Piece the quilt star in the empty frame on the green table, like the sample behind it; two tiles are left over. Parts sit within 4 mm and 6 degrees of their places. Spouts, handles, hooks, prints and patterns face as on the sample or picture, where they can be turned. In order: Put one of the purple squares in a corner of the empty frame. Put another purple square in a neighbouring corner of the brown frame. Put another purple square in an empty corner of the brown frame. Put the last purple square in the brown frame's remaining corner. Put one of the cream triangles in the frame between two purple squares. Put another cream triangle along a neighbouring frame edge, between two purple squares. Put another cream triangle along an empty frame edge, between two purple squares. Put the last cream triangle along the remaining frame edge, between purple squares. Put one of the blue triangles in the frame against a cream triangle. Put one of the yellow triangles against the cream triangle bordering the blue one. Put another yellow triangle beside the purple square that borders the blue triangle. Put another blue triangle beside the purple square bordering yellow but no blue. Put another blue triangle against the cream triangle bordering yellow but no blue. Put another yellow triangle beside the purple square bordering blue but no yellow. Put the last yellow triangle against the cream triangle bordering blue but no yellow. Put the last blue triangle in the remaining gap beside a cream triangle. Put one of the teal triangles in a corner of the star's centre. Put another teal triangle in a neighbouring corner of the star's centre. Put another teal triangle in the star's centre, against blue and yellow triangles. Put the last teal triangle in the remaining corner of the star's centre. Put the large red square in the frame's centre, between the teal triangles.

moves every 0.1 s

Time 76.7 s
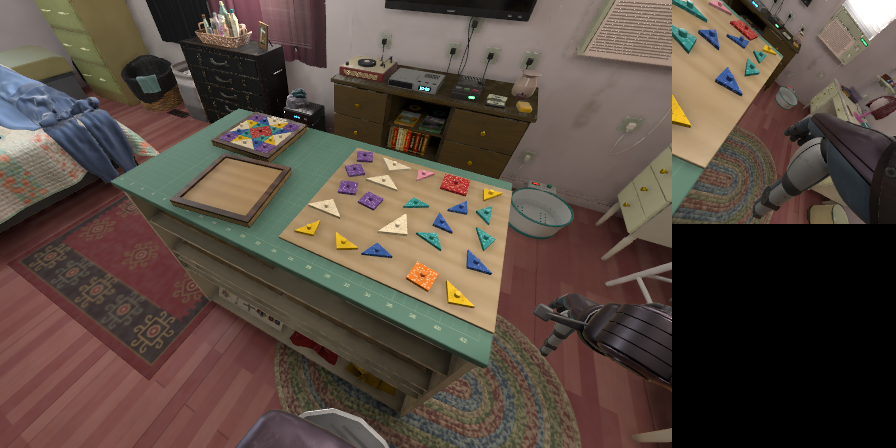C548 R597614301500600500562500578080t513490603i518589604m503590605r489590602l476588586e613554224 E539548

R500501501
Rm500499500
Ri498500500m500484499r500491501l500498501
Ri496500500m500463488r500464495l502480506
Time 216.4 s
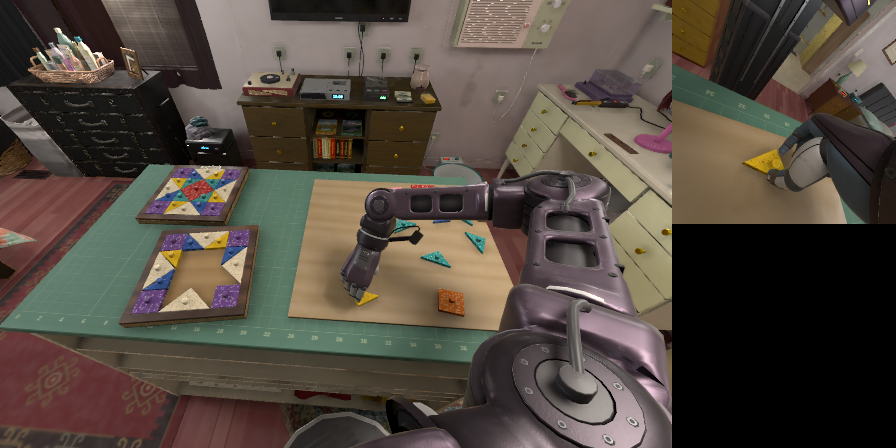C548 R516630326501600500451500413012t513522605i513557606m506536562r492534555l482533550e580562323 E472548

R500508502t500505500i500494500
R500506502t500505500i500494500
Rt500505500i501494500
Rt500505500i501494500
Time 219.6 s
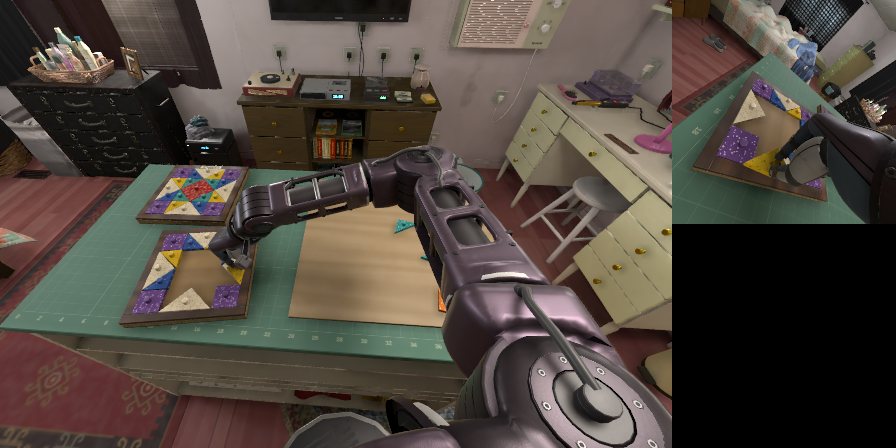C548 R445617334500600500404500527001t512527605i514545606m506536560r492534554l483533549e535561337 E472548

R463501495500520501500
R463501494500520500500e456505494
R462502493500520500500e454504491
R463503493500520500500
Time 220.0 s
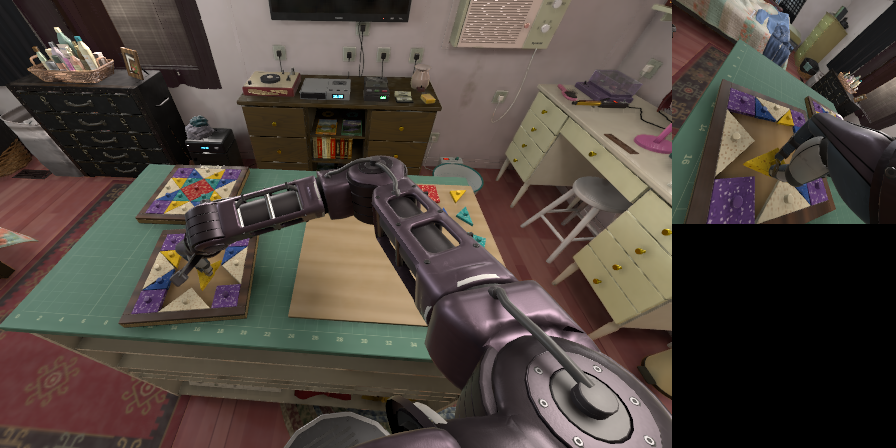C548 R429617331500600500415500553001t512527605i514545606m506536560r492534554l483533549e517564335 E472548

R464504492500520500500
R465506492501519500500
R467509492501517501500
R471511493500514501500
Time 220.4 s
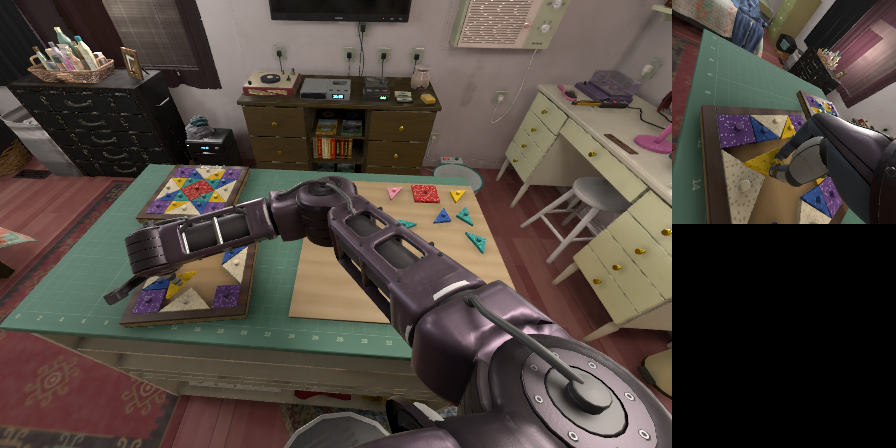C548 R415620328500600500432500573001t512527605i514545606m506536560r492534554l483533549e499568327 E472548

R481512496500509500500
R491510498
R498507500
R500504501500500501500
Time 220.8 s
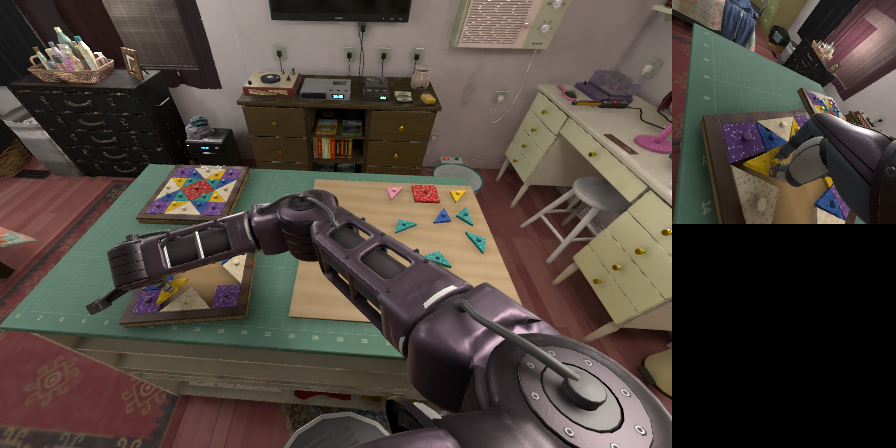C548 R411623326500600500436500577001t512527605i514545606m506536560r492534554l483533549e493570322 E472548

hold
hold
R500501502
hold
hold
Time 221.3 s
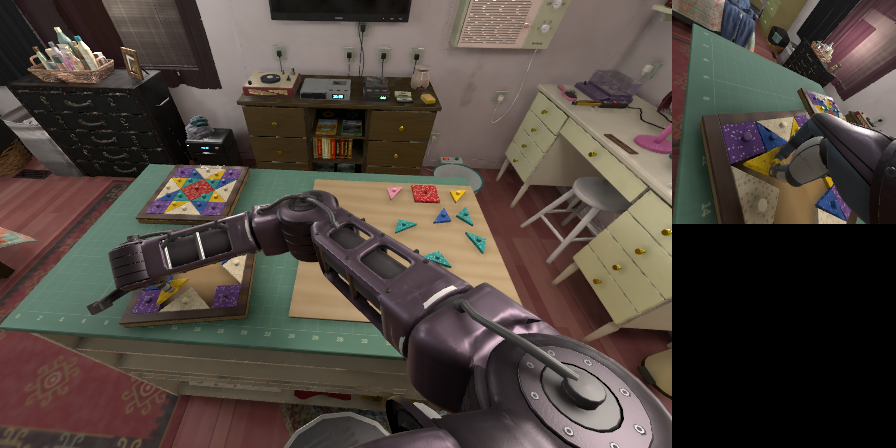C548 R410623326500600500436500577001t512527605i514545606m506536560r492534554l483533549e493571322 E472548

R500504502500502500500
R500508503500504500500
R500510504500505500500
R500510503500504500500e495501496
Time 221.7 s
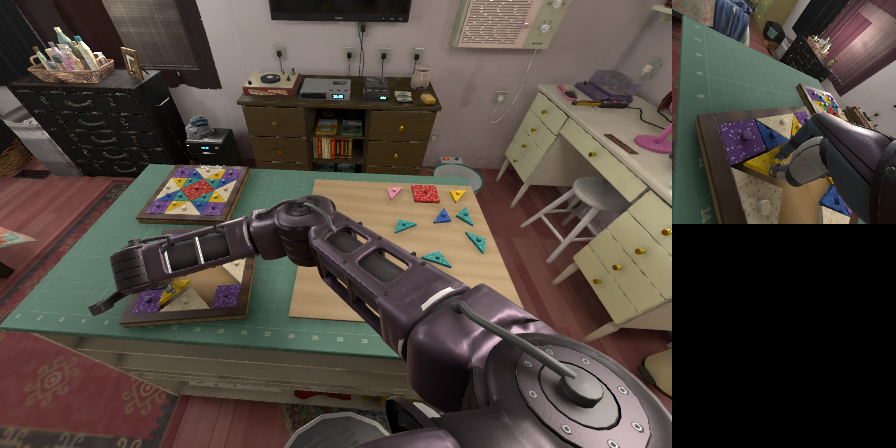C548 R410626327500600500440500580001t512527605i514545606m506536560r492534554l483533549e492572321 E472548

R500509501
R500508500500501500500
R499507498
R498505496
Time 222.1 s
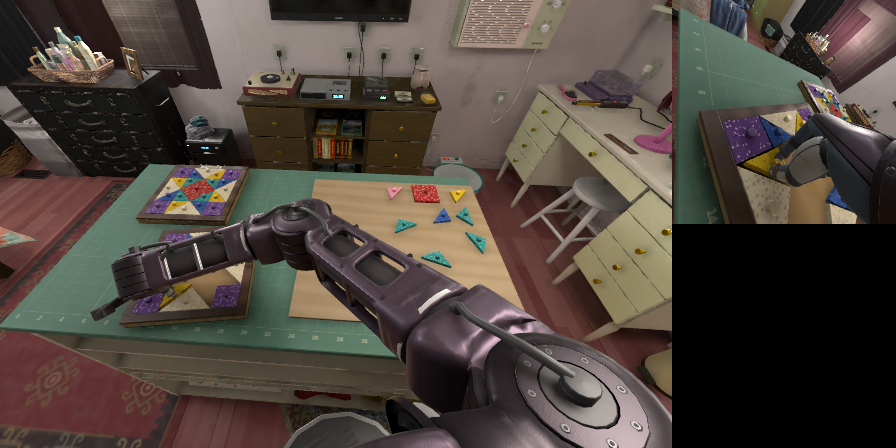C548 R410629326500600500441500581001t512527605i514545606m506536560r492534554l483533549e491573320 E472548

R499505497
R500505499
R500505500
hold
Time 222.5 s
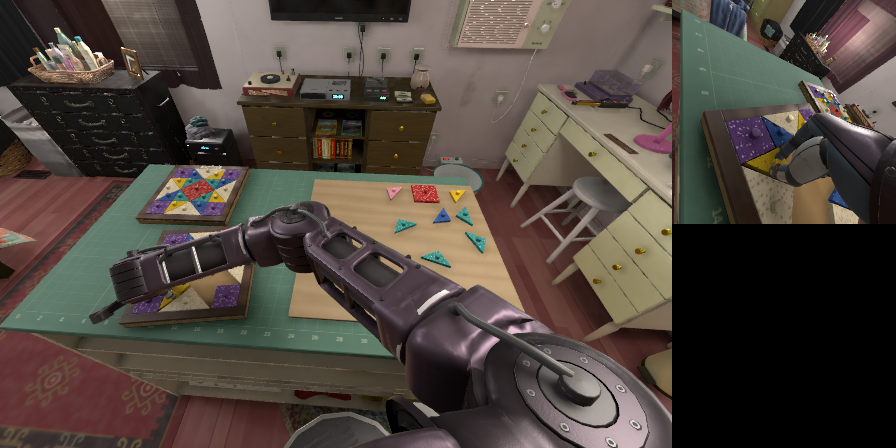C548 R409629326499600501442499581001t512527605i514545606m506536560r492534554l483533549e490573320 E472548

hold
Rt501502499
Rt500501500
R501504500t500498500i500502501
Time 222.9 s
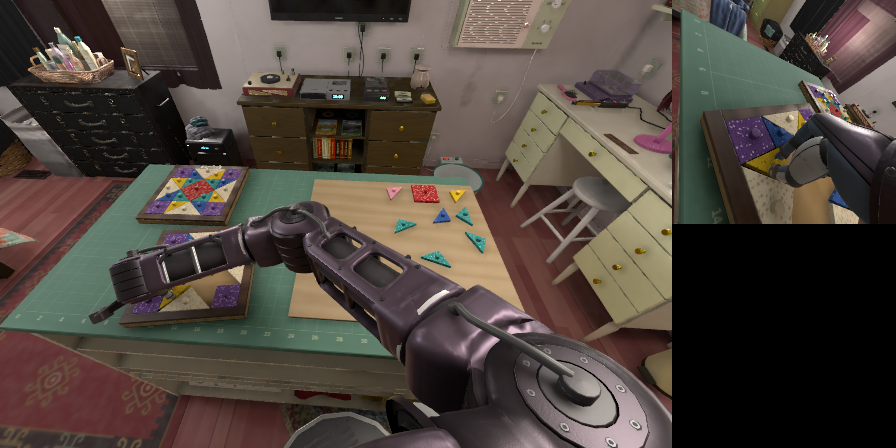C548 R409629326499600501442499581002t512526605i514545606m506536560r492534554l483533549e490573319 E472548

Rt500496500i499505501
R500503500t500490500i498516501m500500501
R500501501t500489499i499517498r500500501l500500501
R502493502t500492500i499521497m500500501
